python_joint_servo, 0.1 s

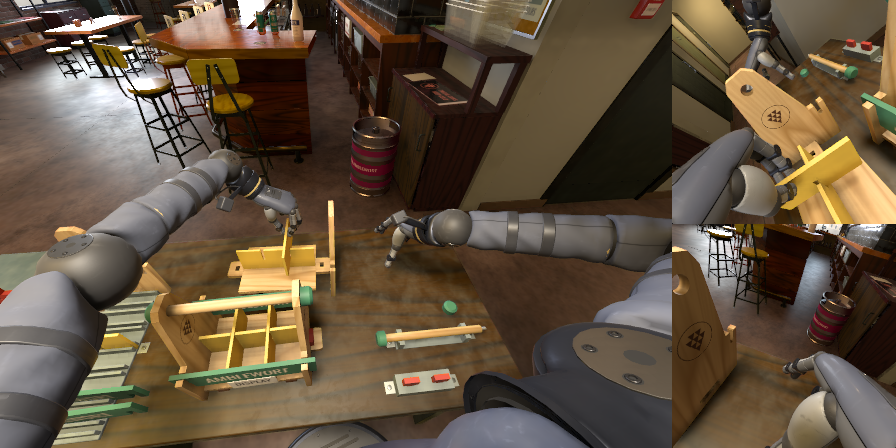R joints 53 82 -78 123 36 -41 90, 479 -309 133, 12 36 -92, 95 -31 0, 96, tips 15 -12 123, 24 105 125, 7 106 126, -10 41 66, -21 39 59. L joints 82 -4 -92 31 126 -75 -82, 602 -73 161, -3 -2 -100, 33 94 -2, 1, tips 15 -39 124, 23 -55 125, 6 -55 125, -10 -43 56, -22 -42 51. Torso joints 765. Base. Camera 125 -30 658, 65 -26 -72, -37 -93 0
right.servo_j([0.926, 1.426, -1.367, 2.146, 0.621, -0.717, 1.579])
right.gripper.move(0.096)
right.move_thumb(0.015, -0.012, 0.123)
right.move_index(0.024, 0.105, 0.125)
right.move_middle(0.007, 0.106, 0.126)
right.move_ring(-0.010, 0.041, 0.066)
right.move_little(-0.021, 0.039, 0.059)
left.servo_j([1.427, -0.064, -1.613, 0.544, 2.198, -1.309, -1.431])
left.gripper.move(0.001)
left.move_thumb(0.015, -0.039, 0.124)
left.move_index(0.023, -0.055, 0.125)
left.move_middle(0.006, -0.055, 0.125)
left.move_ring(-0.010, -0.043, 0.056)
left.move_little(-0.022, -0.042, 0.051)
torso.move(0.765)
base.move(0.000, 0.000, 0.000)

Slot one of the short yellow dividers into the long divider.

right.servo_j([0.926, 1.427, -1.367, 2.147, 0.620, -0.718, 1.580])
right.move_thumb(0.015, -0.012, 0.124)
right.move_index(0.024, 0.106, 0.124)
right.move_middle(0.006, 0.106, 0.126)
left.servo_j([1.420, -0.067, -1.612, 0.541, 2.194, -1.304, -1.435])
left.gripper.move(0.000)
left.move_thumb(0.018, -0.062, 0.115)
left.move_index(0.021, -0.044, 0.121)
left.move_middle(0.005, -0.045, 0.120)
left.move_ring(-0.011, -0.043, 0.056)
left.move_little(-0.021, -0.041, 0.051)
